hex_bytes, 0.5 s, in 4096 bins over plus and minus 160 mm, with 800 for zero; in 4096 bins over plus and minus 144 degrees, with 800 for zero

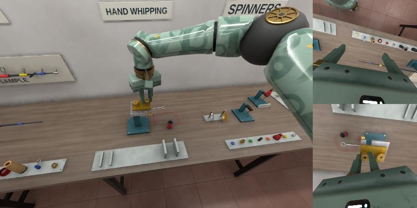R -41 341 367, 0 100 -1, -90 0 -44, 22. L -465 241 134, 0 100 0, -99 0 -14, 110. Base. Head -8 45. Camera 525, 0 71 71, 100 0 0

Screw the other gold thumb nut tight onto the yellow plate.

8137EF833800800800FEF800800800800800800000800800800800800
